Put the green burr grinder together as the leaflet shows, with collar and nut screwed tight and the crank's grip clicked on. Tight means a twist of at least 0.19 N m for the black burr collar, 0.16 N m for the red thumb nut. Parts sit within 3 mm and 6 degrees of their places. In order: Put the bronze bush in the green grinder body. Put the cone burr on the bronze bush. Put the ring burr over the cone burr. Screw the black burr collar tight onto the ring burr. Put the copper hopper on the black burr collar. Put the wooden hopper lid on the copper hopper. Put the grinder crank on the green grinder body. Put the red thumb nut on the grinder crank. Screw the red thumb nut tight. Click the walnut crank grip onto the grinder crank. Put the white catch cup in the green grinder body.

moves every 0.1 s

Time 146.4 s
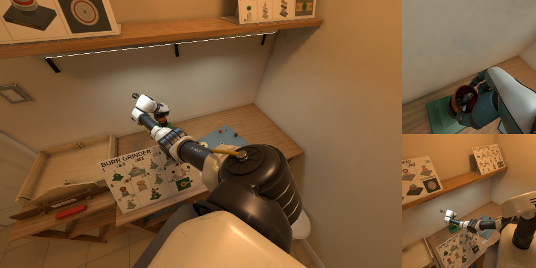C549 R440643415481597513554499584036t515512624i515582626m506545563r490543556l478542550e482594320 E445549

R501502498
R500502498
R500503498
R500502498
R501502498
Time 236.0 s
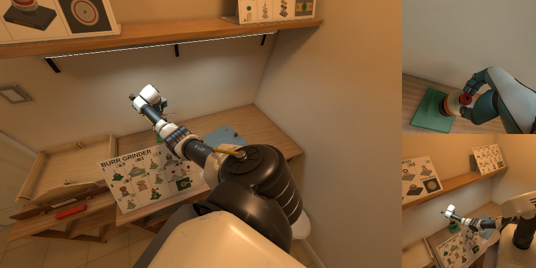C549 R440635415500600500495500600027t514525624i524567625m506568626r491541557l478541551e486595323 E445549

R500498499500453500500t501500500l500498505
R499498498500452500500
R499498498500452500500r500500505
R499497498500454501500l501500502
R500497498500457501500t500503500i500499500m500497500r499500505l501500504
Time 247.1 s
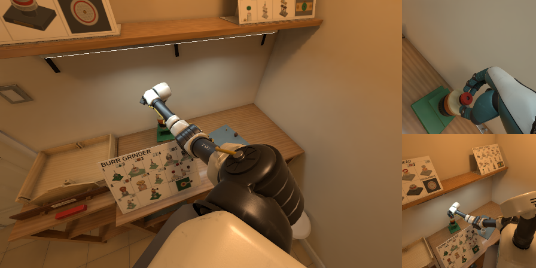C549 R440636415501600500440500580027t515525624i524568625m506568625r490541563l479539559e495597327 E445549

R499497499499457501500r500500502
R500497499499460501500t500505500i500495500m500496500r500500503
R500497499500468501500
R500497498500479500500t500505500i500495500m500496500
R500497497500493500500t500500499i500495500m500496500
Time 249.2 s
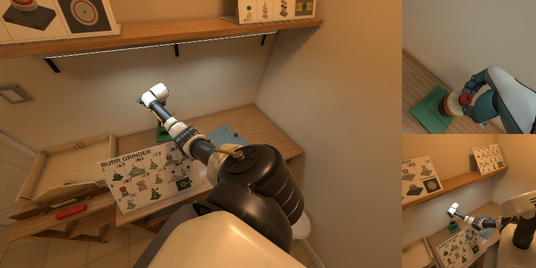C549 R440635415500600500454500589016t511530624i525562625m506562625r490542557l478541551e494598326 E445549

R500498497500511500500r500501499
R500498498500520500500
R500498498500521500500
R500497497500515500500t515524491i497485494
R500498497500508499500
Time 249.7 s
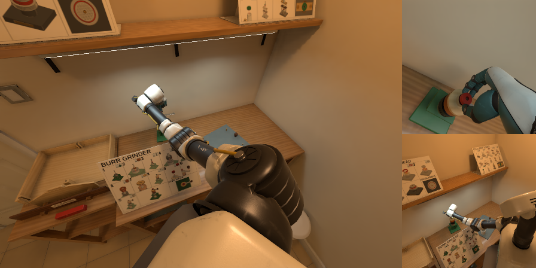C549 R440635415500600500478500597016t511531624i524562625m506563625r490543556l478542551e490597324 E445549

R500498498t516524491
R500497498500502500500
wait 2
R500497498t512518494i497489496m499491496
R501497498500500500500t504505499i499497499m500498499
Rt500499500i500501500m500502500
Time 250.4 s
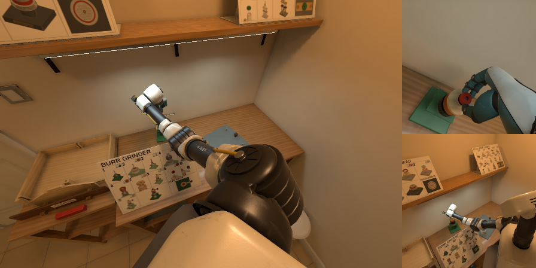C549 R440635415500600500479500598017t511530624i525563626m505562625r490543556l478542551e489597324 E445549

Rt500496500i500503500m501504500
R500492498t501494500i500505500m500506500r500500501
R500486498t503490500i500509499m500510500r500498503l500499504
R500483499t503493501i499508500m500507501r500498506l500499503
R501486499t503497501i499504500r500499504l501498506
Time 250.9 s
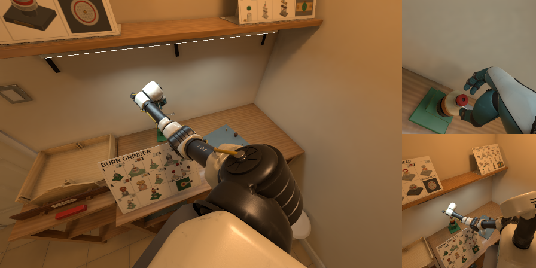C549 R440631415500600500479500598037t514520624i525573625m506573625r490541560l478540554e489596325 E445549

R501491499r500500502
R501496498t501501500r500500502l500500503
Rl500500502
Rr500500502
Rr500500502
Rt500499500i499501500m500499499
Rt500492501i498510502m500490494
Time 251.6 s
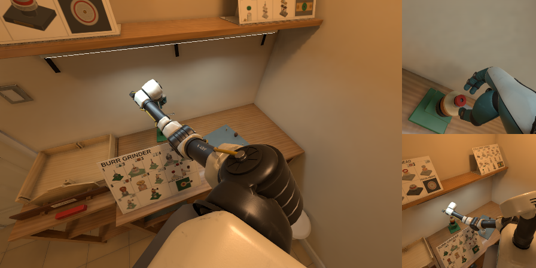C549 R440630415500600500479500598036t515521625i524573625m506573625r490541564l478539559e489595325 E445549

Rt500480501i496521501m499478479r500500501
Rt501472499i495525499m500473460
Rt500475498i494522497m501481461r500500501l500500501
Rt500484497i495513497m501493476
Ri497506498m500498491
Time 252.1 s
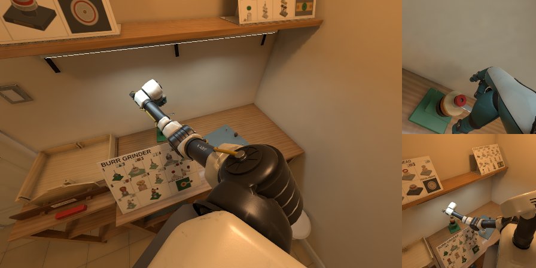C549 R440630415500600500479500598068t515490624i517605624m506543580r490541565l478539560e489595325 E445549

Rm500500495
Rm500501495
hold
hold
hold
hold
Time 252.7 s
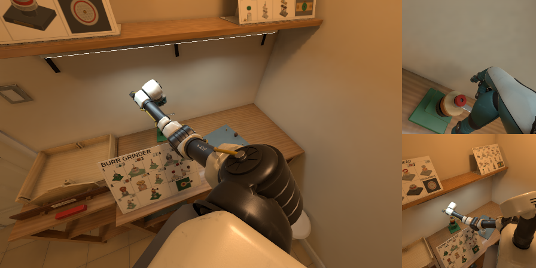C549 R440630415500600500479500598071t515488623i515603625m506544574r490541565l478539560e489595325 E445549

R503489499t500504501i499498500
R507482501500502501500t500517502i499488501
R520488507500508502500i500488500
R534500511500513504500t500513500
R545508512500516505500t500510499i500492499
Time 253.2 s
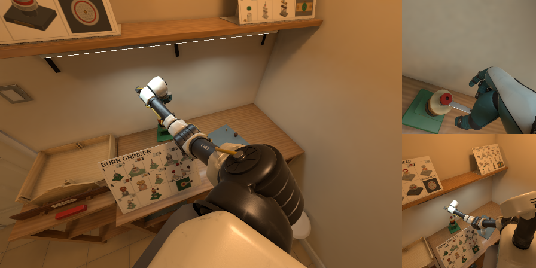C549 R450627419496600500492500600046t515505624i515589625m506544574r490541565l478539560e494596327 E445549

R549510511500518505500t500512500i500488500
R549512508500519505500t500513500i500487500
R550513505500519504500t500501500i500499500
R550513502501518504500t501507499i501494499m500500499l501500499
R550513501502518504500t500501500i500495500m500500501l501500500
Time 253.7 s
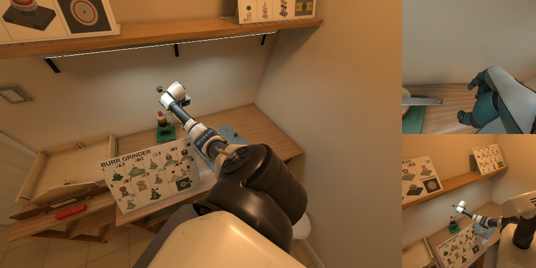C549 R475634423488599503525500597028t515517624i515577625m506544574r490541565l479539559e513603328 E445549

R551514499502519505500t500503500i500495500m500500501
R550514497501519505500t500501500
R551515495502518504500t501512498i501489498m500500498r500500499l500500498
R551515494502518504500t500502500i500499500m500500499r500500501l500499500
R552516493503519504500t500507499i500493499m500500499r500500499l500500499
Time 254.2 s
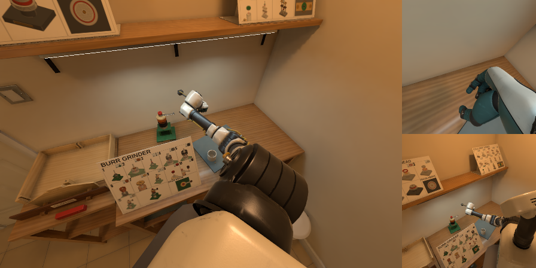C549 R499642422483598511553500585016t516525623i516568624m506543573r490541565l479539559e537606327 E445549

R551515492503518504500t499496501i499505501m500500501r500500501l500500501
R551516490503518504500
R552516489503519504500
R551516488503519503500
R550516488503518502500
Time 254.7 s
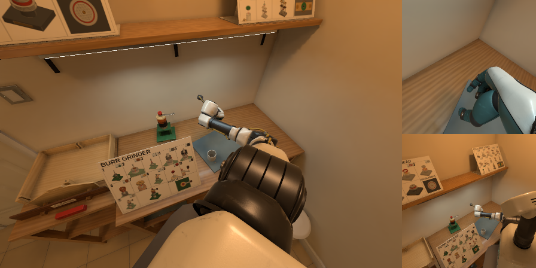C549 R528652417482595524580500560022t515521624i515573625m506543574r490541566l479539560e561600324 E445549

R551517488504518502500
R550517487504518503500
R551517487504519502500
R550516487504518502500
R548516487505518501500
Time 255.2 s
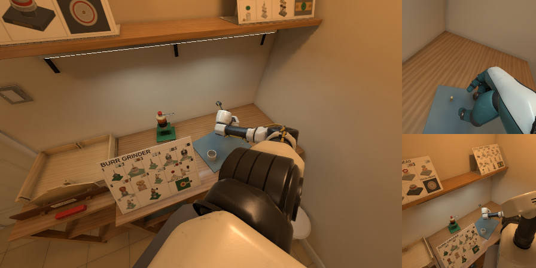C549 R552661413487593535594500535022t515521624i515573625m506543574r490541566l479539560e575590321 E445549

R545517488504517501500
R534519491503513501500
R523520494502509500500
R510519496
R503516498
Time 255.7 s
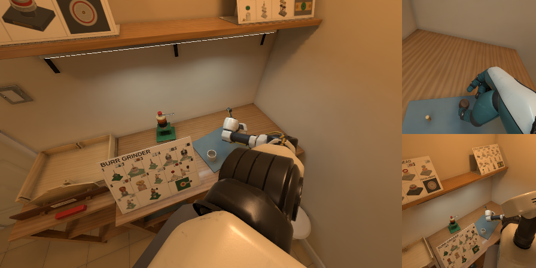C549 R568673409493591542599500515022t515521624i515573625m506543574r490541566l479539560e575595317 E445549

R499509499
R499502499
hold
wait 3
R498498500
R497498500
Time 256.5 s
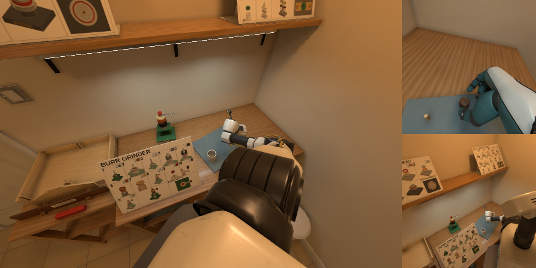C549 R568675409494591542599500515022t515521624i515573625m506543574r490541566l479539560e573599315 E445549

hold
hold
hold
R500505499t500503500i500498500
R500511499500501500500t501509499i501492499m500500498r500500498l500500499
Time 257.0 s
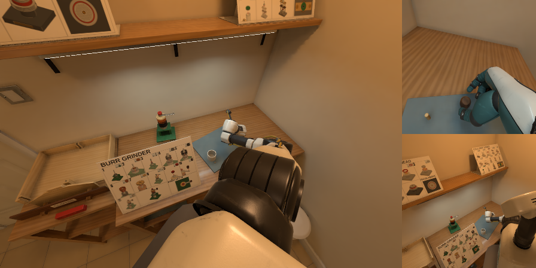C549 R568676409494591541599500515020t515522624i515572625m506543574r490541566l479539560e572600315 E445549

R500514499t500504500i500497500m500500499r499500500l501500500
R500511499t500498500i500501500m500500501l500500501
R500506499r500500501l500500501
R499501499m500500501
hold
